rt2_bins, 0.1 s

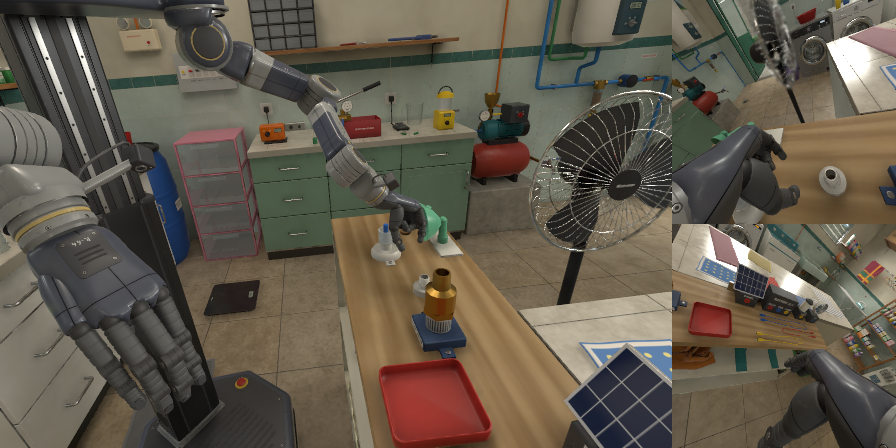R 465 -219 243, 0 0 -100, 100 0 0, 96, tips 15 -12 123, 21 106 124, 4 106 125, -13 107 122, -28 104 102. L 503 344 99, 24 -6 -97, -42 -91 -4, 25, tips 15 -19 124, 15 -75 126, 6 -44 74, -10 -40 66, -21 -39 60. Base. Camera 773 -319 501, -53 73 -44, 83 56 -7

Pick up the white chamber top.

0 128 128 128 128 128 128 0 128 128 128 128 128 128 128 128 128 128 128 128 128 128 128 139 121 125 132 139 121 188 128 128 128 128 128 128 128 128 128 128 128 128 128 128 128 128 128 128
